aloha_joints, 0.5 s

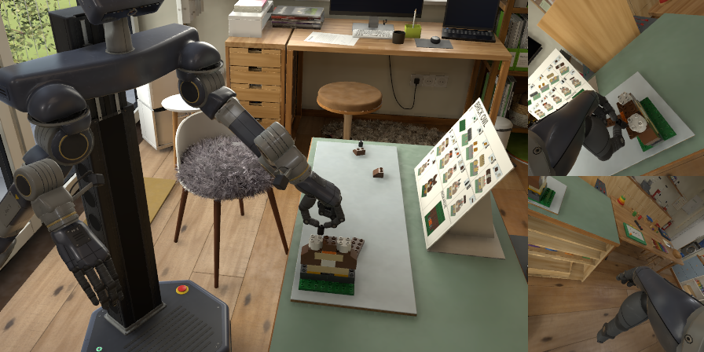R joints 99 47 -62 135 60 -100 11, 335 -329 894, 0 0 -100, 100 1 0, 96, tips 15 -12 123, 21 106 124, 4 106 125, -13 107 122, -28 104 102. L joints 8 58 -45 87 6 -113 62, 569 112 894, 1 1 -100, -85 -52 -1, 3, tips 17 -33 107, 18 -58 108, 6 -45 63, -10 -43 56, -22 -42 51. Torso joints 473. Base. Camera 1083 -692 1601, -56 65 -51, 76 65 0
[0.148, 1.006, -0.792, 1.520, 0.101, -1.964, 1.083, 0.03, 0.017, -0.033, 0.107, 0.018, -0.058, 0.108, 0.006, -0.045, 0.063, -0.010, -0.043, 0.056, -0.022, -0.042, 0.051, 1.726, 0.816, -1.087, 2.352, 1.042, -1.747, 0.184, 1.00, 0.015, -0.012, 0.123, 0.021, 0.106, 0.124, 0.004, 0.106, 0.125, -0.013, 0.107, 0.122, -0.028, 0.104, 0.102, 0.473, 0.000, 0.000, 0.000]

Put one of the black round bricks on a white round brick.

[0.151, 0.978, -0.803, 1.514, 0.087, -1.937, 1.092, 0.00, 0.018, -0.038, 0.105, 0.020, -0.051, 0.105, 0.006, -0.045, 0.063, -0.011, -0.043, 0.055, -0.021, -0.042, 0.051, 1.726, 0.816, -1.087, 2.352, 1.041, -1.747, 0.184, 1.00, 0.015, -0.012, 0.123, 0.021, 0.106, 0.124, 0.004, 0.106, 0.125, -0.013, 0.107, 0.122, -0.028, 0.104, 0.102, 0.473, 0.000, 0.000, 0.000]
